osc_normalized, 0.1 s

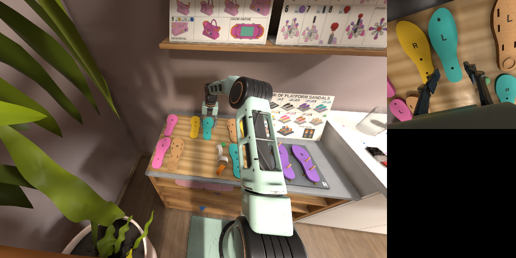R 659 120 77, 1 0 -100, 0 -100 0, 73. Base. Camera 0 144 715, 69 8 -72, 12 -99 0

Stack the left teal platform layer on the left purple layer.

[0.007, 0.006, -0.051, 0.000, 0.000, 0.000, -0.06, 0.000, 0.000, 0.000]
